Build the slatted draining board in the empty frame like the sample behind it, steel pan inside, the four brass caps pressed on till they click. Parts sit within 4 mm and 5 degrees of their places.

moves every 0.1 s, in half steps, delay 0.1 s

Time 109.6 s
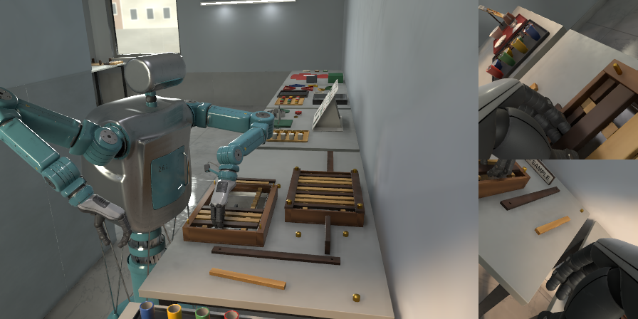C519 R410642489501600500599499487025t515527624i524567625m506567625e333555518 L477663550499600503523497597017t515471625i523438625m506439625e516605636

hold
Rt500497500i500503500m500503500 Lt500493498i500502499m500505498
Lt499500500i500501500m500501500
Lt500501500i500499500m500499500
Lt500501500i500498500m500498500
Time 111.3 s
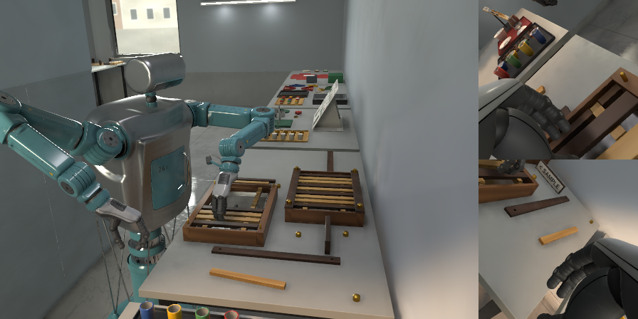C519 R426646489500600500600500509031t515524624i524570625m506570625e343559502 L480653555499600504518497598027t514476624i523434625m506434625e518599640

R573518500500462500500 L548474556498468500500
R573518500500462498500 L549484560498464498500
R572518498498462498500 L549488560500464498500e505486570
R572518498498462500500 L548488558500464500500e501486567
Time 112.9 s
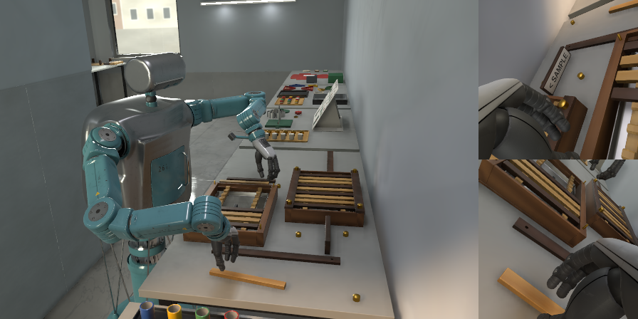C519 R488662488499600500538500593031t515524624i524570625m506570625e415624485 L519642601500600500432500573025t515474624i523433625m506433625e511593692

R541510498500494500500
hold
hold
R500500500498500500500
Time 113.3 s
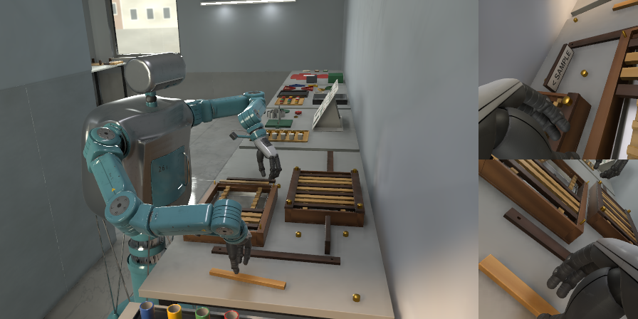C519 R492662488500600500536500593031t515524624i524570625m506570625e422622488 L519642601500600500432500573025t515474624i523433625m506433625e511593692

hold
L500500500
R501508504500500498500
R506524513
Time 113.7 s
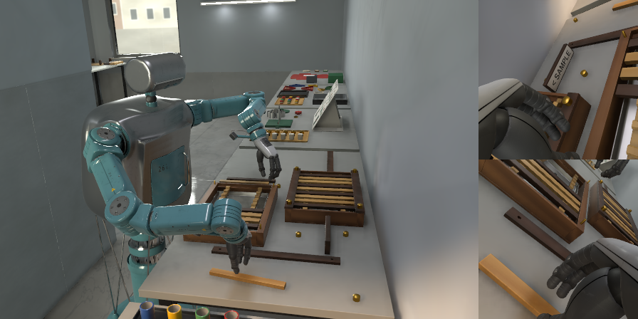C519 R492664489500600500536500593031t515524624i524570625m506570625e422623488 L519642601500600500432500573025t515474624i523433625m506433625e511593692

R507536518
R504542513500498500500
R501536506
R500526502
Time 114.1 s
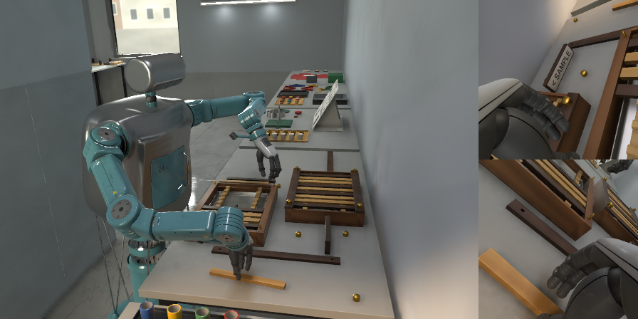C519 R493672491500600500535500594031t515524624i524570625m506570625e422626490 L519642601500600500432500573025t515474624i523433625m506433625e511593692

R502516500
hold
hold
hold
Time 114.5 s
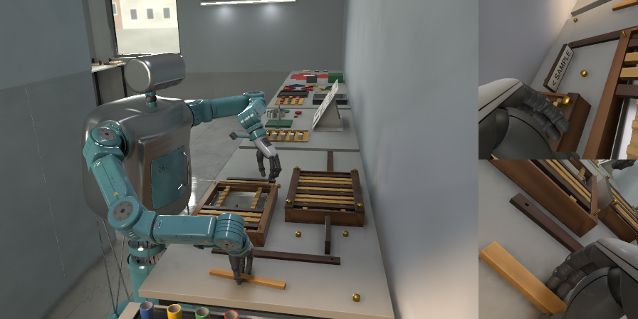C519 R493673491500600500535500594030t515524624i524570625m506570625e422627490 L519642601500600500432500573025t515474624i523433625m506433625e511593692

Rt501504500i500495500m500496500
hold
Rt500503501i500495500m500496500
Rt500503501i500495500m500496500
Rt500503500i500495500m500496500
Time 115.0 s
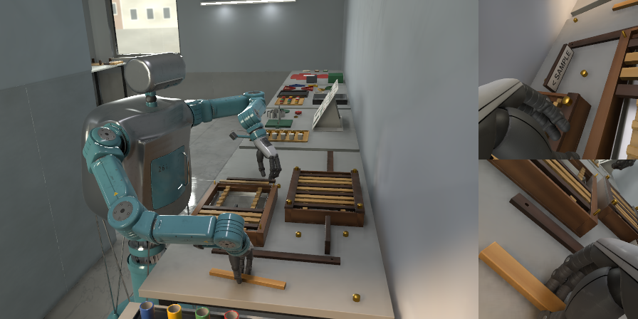C519 R493673491500600500535500594022t515528625i524564625m506565625e422627490 L519642601500600500432500573025t515474624i523433625m506433625e511593692

Rt500505500i500495500m500496500
Rt500501500i499500500m500495500
Rt500504499i499498499m500499499
Rt501510497i499495498m500498498
Rt501515496i499493498m500496498
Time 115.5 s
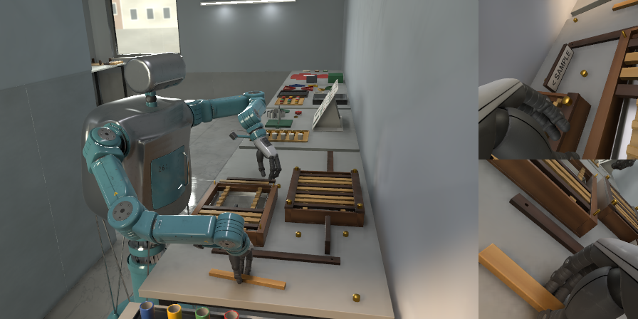C519 R493673491500600500535500594019t515529625i524562625m506563625e422627490 L519642601500600500432500573025t515474624i523433625m506433625e511593692

R500498500t501514496m500495498
R500494500i499493498m500494498
R500486500
R500480500
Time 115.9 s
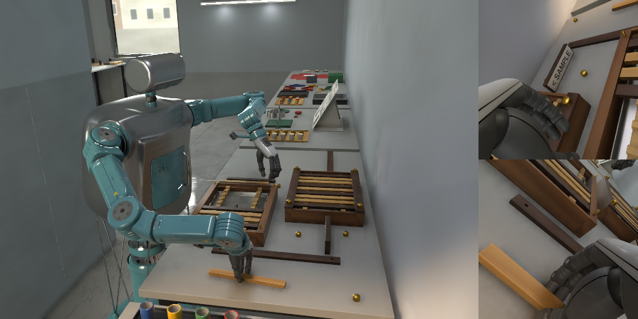C519 R493671491500600500535500594017t515530624i524562625m506563625e422626490 L519642601500600500432500573025t515474624i523433625m506433625e511593692

R500474500
R500468500
R500472500
hold
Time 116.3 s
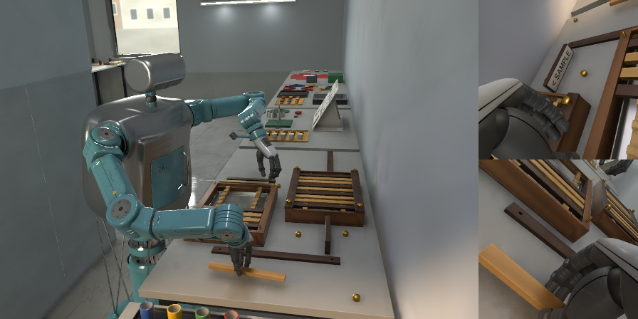C519 R493666491501600500535500594017t515530624i524562625m506563625e422624489 L519642601500600500432500573025t515474624i523433625m506433625e511593692

hold
R500500500
hold
R500496512
R498490532
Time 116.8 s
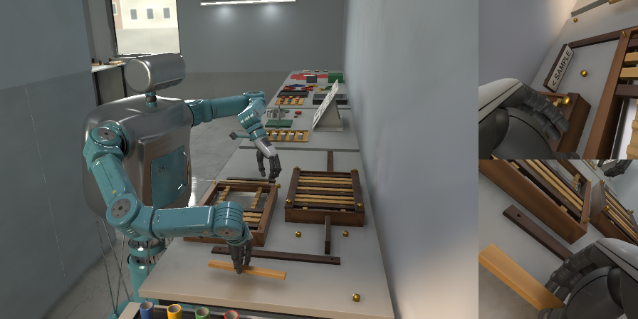C519 R493665492500600500535500594017t515530624i524562625m506563625e422625489 L519642601500600500432500573025t515474624i523433625m506433625e511593692

R494482554
R494474574500498500500
R493470588500496500500
R491470598500494500500
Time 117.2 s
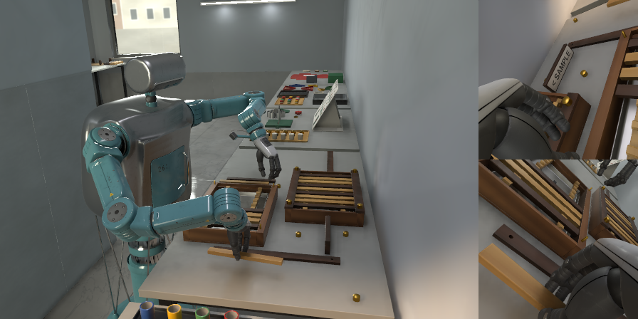C519 R492660507501600499534500594017t515530624i524562625m506563625e419628489 L519642601500600500432500573025t515474624i523433625m506433625e511593692

R490472602502494500500e503508505
R492474602502494500500
R492476602502494500500
R492480604502494500500
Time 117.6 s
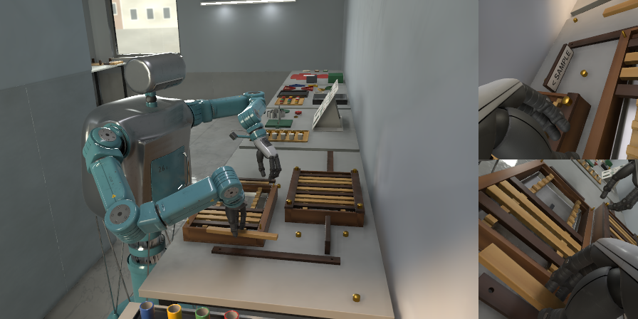C519 R490654532500600500529500596017t515530624i524562625m506563625e421630491 L519642601500600500432500573025t515474624i523433625m506433625e511593692

R492486604502494500500
R492490604500494500500
R490494604500494500500
R490500604502494500500
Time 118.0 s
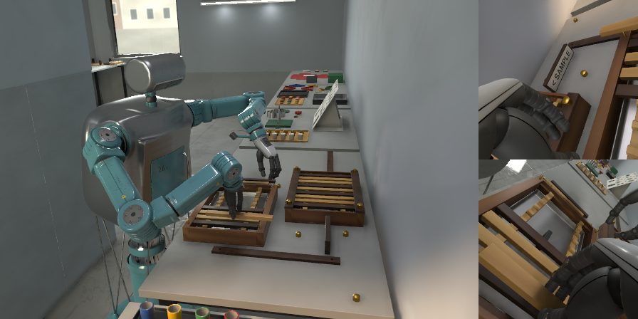C519 R488652554500600499525501597017t515530624i524562625m506563625e428632497 L519642601500600500432500573025t515474624i523433625m506433625e511593692

R492506604502496500500
R492510604500496500500
R493512600500494500500
R492514596
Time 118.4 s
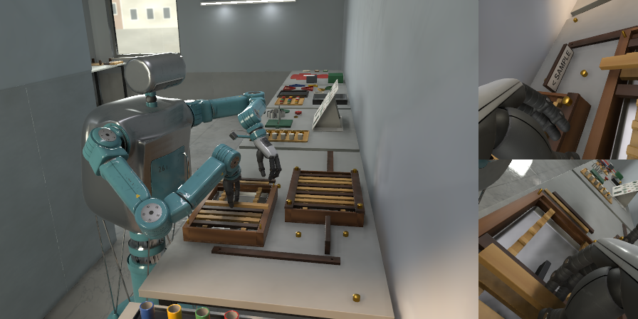C519 R486654576500600499521501598017t515530624i524562625m506563625e436636507 L519642601500600500432500573025t515474624i523433625m506433625e511593692

R493516580502498500500
R495516558
R497512534
R499504514500498498500
